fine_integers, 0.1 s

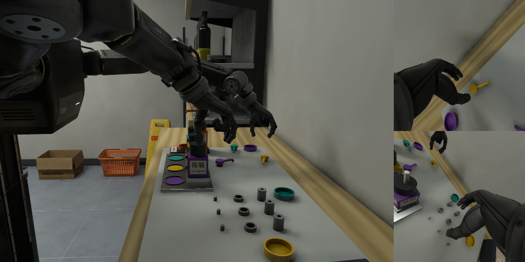R 487 -172 1046, 0 1 -100, 97 26 0, 59, tips 13 3 104, 20 75 105, 5 75 105, -8 33 55, -18 33 49. L 713 137 975, 0 0 -100, -98 22 0, 41, tips 13 -12 104, 20 -66 106, 5 -67 105, -8 -33 55, -18 -33 50. Base. Camera 379 -780 1217, 11 96 -24, 99 -11 0
48702,-17160,104610,-19091,-24900,-101,5910,1255,312,10430,1988,7491,10540,533,7474,10539,-814,3343,5522,-1803,3313,4933,71285,13659,97470,19579,-24522,-24,4131,1275,-1237,10417,1964,-6598,10551,521,-6656,10528,-844,-3336,5507,-1826,-3283,4995,0,0,0

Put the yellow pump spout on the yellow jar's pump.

49262,-23038,105135,-18572,-25351,-4,5964,1260,328,10433,1984,7497,10541,519,7413,10541,-815,3343,5538,-1727,3241,4975,72859,13803,93784,20467,-23878,28,4125,1278,-1140,10454,1967,-6616,10553,518,-6674,10532,-849,-3340,5414,-1811,-3289,5001,-2,5,-4
